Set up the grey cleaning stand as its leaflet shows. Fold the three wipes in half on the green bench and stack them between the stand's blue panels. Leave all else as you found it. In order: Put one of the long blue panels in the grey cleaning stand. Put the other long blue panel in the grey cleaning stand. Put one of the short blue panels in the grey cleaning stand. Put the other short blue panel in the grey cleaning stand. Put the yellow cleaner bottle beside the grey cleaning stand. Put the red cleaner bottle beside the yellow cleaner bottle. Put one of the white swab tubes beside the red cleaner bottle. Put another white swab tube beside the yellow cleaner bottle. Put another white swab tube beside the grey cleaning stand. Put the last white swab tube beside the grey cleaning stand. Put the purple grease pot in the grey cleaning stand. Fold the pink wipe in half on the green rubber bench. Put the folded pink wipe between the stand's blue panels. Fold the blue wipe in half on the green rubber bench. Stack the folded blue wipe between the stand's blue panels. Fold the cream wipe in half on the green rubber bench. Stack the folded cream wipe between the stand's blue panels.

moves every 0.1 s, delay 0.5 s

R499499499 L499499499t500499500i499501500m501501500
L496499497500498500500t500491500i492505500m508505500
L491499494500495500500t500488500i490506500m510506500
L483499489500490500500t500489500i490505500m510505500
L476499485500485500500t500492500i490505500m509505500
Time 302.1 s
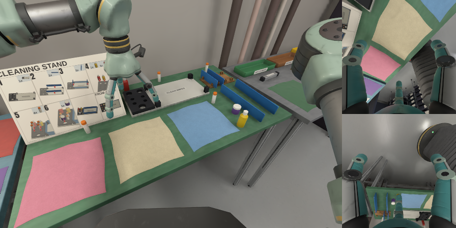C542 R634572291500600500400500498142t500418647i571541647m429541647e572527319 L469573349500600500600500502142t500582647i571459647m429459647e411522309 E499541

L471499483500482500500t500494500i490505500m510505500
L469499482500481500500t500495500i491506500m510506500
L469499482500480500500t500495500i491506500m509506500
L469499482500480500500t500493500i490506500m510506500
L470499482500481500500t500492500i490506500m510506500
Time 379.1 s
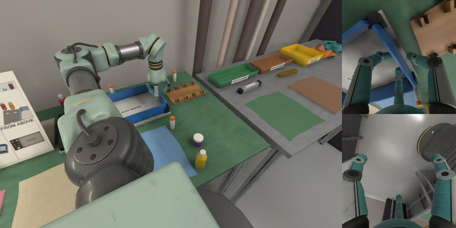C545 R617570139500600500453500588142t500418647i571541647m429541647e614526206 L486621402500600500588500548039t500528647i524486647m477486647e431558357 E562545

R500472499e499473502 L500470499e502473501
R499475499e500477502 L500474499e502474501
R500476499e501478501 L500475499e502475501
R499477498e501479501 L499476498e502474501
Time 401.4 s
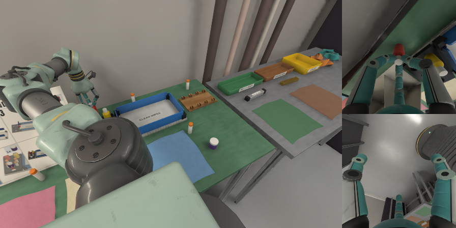C545 R617570139500600500453500588142t500418647i571541647m429541647e614526206 L399633401500600500598500521016t500515647i515491647m487492648e405563332 E562545

hold
hold
L500493499500497500500
L500487499500493500500
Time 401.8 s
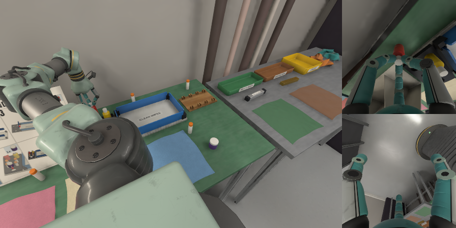C545 R617570139500600500453500588142t500418647i571541647m429541647e614526206 L399633401500600500598500521013t500514646i514492646m488493646e405563332 E562545

L500479499500488500500
L499475498500485500500
L500476497500482500500
L501479495500482500500
L504483491500481500500e494496490
L506485487500482500500e492499487
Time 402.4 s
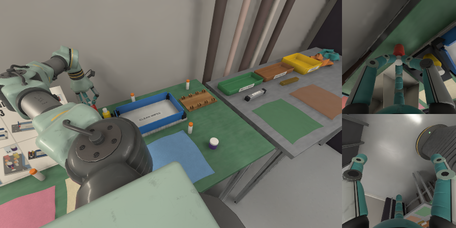C545 R617570139500600500453500588142t500418647i571541647m429541647e614526206 L399630401500600500596500528013t500514646i514492646m488493646e405561332 E562545

L508490483500484500500
L508492481500488499500
L510497478500493499500
L511498475
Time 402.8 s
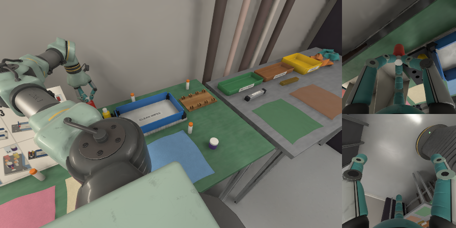C545 R617570139500600500453500588142t500418647i571541647m429541647e614526206 L399622400500600500588500548013t500514646i514492646m488493646e404557330 E562545

L512499471500499500500
L511500470
L510501472i483508490e490504477
L508501478e493507482
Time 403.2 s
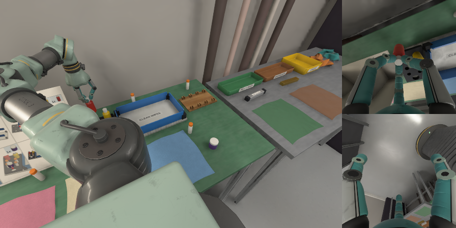C545 R617570139500600500453500588142t500418647i571541647m429541647e615526206 L402620394500600500578500562013t500514646i514492646m488493646e400557324 E562545

L505500486e496505489
hold
L500499498
hold
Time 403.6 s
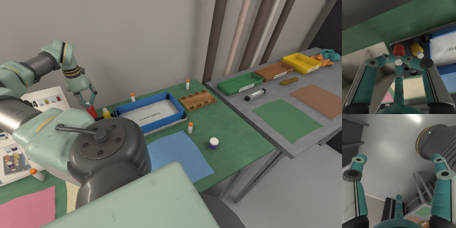C545 R617570139500600500453500588142t500418647i571541647m429541647e614526206 L406620384500600500578500563013t500514646i514492646m488493646e396558315 E562545

hold
hold
L499500498
L499502498
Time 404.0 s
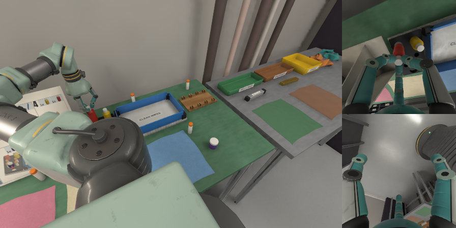C545 R617570139500600500453500588142t500418647i571541647m429541647e614527207 L408621381500600500578500563013t500514646i513492646m488493646e394559312 E562545

L499506498
L499507498
L499508498
L499507498
L500506498
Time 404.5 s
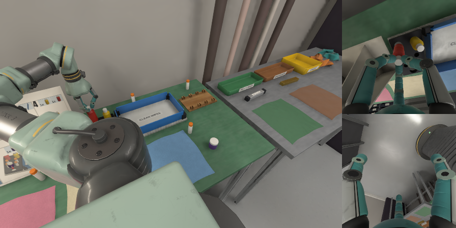C545 R617570139500600500453500588142t500418647i571541647m429541647e614527206 L408622381500600500578500563013t500514646i513492646m488493646e394559312 E562545

L500505498
L500504498
L499503499
L499503499
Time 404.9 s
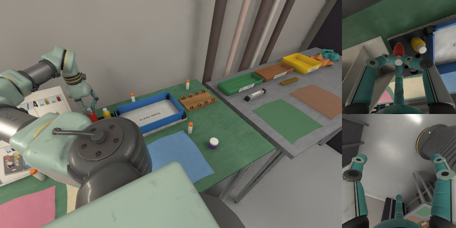C545 R617570139500600500453500588142t500418647i571541647m429541647e614527206 L407625381500600500578500563013t500514646i513492646m488493646e395561312 E562545

L500502499
L500501499
L500500499
hold
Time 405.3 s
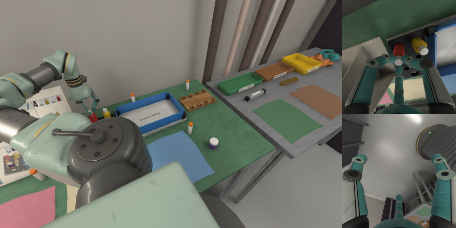C545 R617570139500600500453500588142t500418647i571541647m429541647e614527206 L407627381500600500578500563013t500514646i513492646m488493646e395562312 E562545

hold
hold
L499499498
L499500498
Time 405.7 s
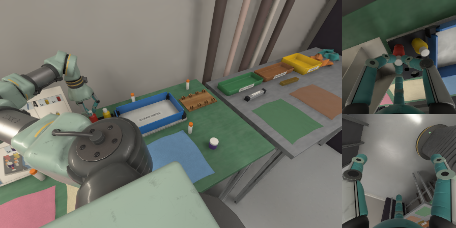C545 R617570139500600500453500588142t500418647i571541647m429541647e614527206 L407628381500600500578500563013t500514646i513492646m488493646e395563312 E562545

L499502498
L500503499
L500504499
L500504499
hold
L499501498
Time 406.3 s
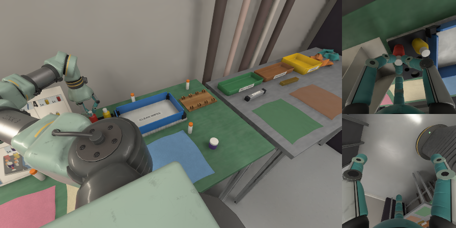C545 R617570139500600500453500588142t500418647i571541647m429541647e614527206 L407629381500600500578500563013t500514646i513492646m488493646e395563312 E562545

L499501498
hold
hold
L499500499t500491496i488507493m512507494
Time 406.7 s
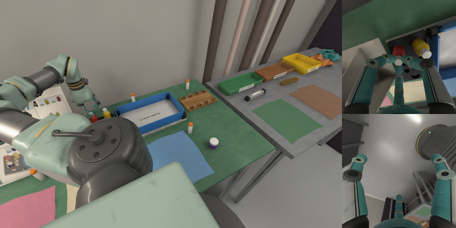C545 R617570139500600500453500588142t500418647i571541647m429541647e614527206 L408630381500600500578500563013t500514646i513492646m488493646e395564312 E562545

L499499499t500497499i496503498m504502498
Lt500501500i501500500m499500500
Lt500502500i501499500m498499500
Lt500503500i502498500m497498500
Lt500504500i503498500m497498500
Lt500511500i509495500m491494500
L500498499t500509500i507496500
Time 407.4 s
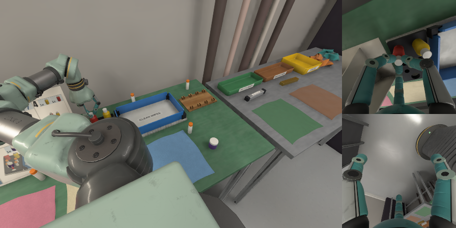C545 R617570139500600500453500588142t500418647i571541647m429541647e614527207 L407630381500600500578500563016t500515646i515492646m487493647e395564312 E562545

Li506497500
Lt500502500
hold
L500497499
L500491499
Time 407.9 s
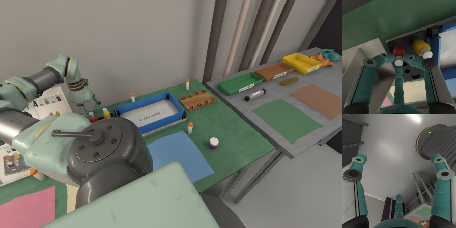C545 R617570139500600500453500588142t500418647i571541647m429541647e614527206 L407631381500600500578500563030t500523646i520488646m481489646e395564312 E562545

L500485499e499494499
L503479502500502500500e500490502
L508478508500504500500e503490509
L520480523500508500500e511489527
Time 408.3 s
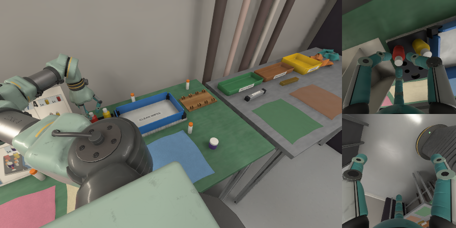C545 R617570139500600500453500588142t500418647i571541647m429541647e614527206 L407630381500600500578500563038t500527646i524486646m477486647e395564312 E562545

L531485537500510500500e519491541
L538492545500512500500e525493549
L538497546500513500500e529497550
L537501545501514500500e531499547
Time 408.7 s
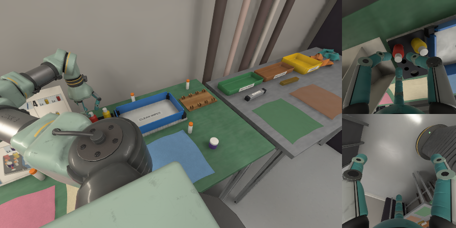C545 R617570139500600500453500589142t500418647i571541647m429541647e614526207 L409624382500600500579500561039t500527646i524486646m477486647e395561313 E562545

L536500545501514500500e535500546
L536502545501514500500
L535503544501513500500
L533506540501513500500
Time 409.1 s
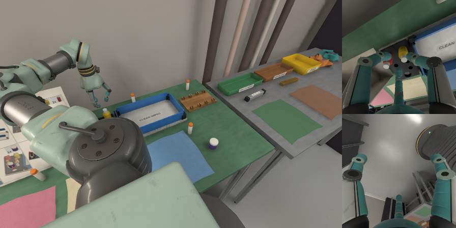C545 R617570139500600500453500589142t500418647i571541647m429541647e614526206 L422621398500600499588500548039t500527646i524486646m477486647e403558328 E562545

L530507536501513500500
L526510529500510500500
L521513522500506500500
L515514514501503500500
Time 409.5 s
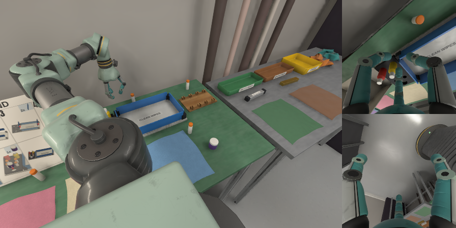C545 R617571139500600500453500588142t500418647i571541647m429541647e615527206 L434623413500600500594500534039t500527646i524486646m477486647e416558345 E562545

L509512509
L504507504
hold
hold
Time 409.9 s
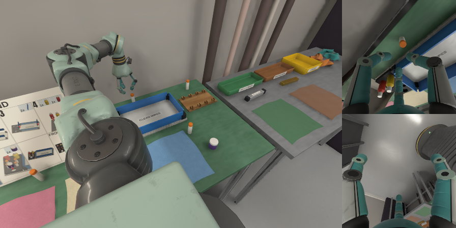C545 R617571139500600500453500588142t500418647i571541647m429541647e614527206 L444627424500600499598500522039t500527646i524486646m477486647e430557356 E562545

L500498498
hold
hold
L500501498
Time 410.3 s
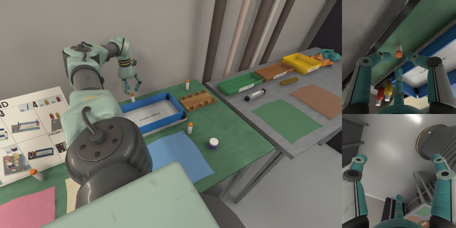C545 R617571138500600500453500588142t500418647i571541647m429541647e614527206 L446631427500600500598500520039t500527646i524486646m477486647e435558359 E562545

L500503498
L500507499
L500510499
L500512499
L500512499
L500509499
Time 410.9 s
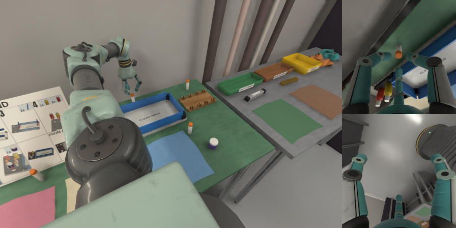C545 R617571139500600500453500588142t500418647i571541647m429541647e614527206 L446632427500600500598500521039t500527646i524486646m477486647e435558359 E562545

L500507499
hold
hold
hold
